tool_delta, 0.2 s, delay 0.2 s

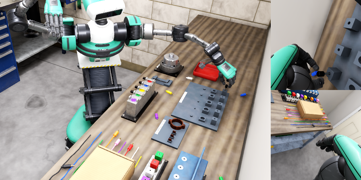R -316 505 1176, 0 100 0, 27 0 -96, 96, tips 15 -12 123, 21 106 124, 4 106 125, -13 107 122, -28 104 102. L 552 779 1216, 31 91 26, -63 -1 78, 8, tips 15 -31 124, 15 -64 125, 6 -43 74, -10 -40 66, -22 -39 60. Base. Camera 1744, 4 57 82, 100 -7 0

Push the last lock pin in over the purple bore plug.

R500500500t500500500 L502500504500500500493t500494500i501508500m500499500r500500500l500500500 B500500500
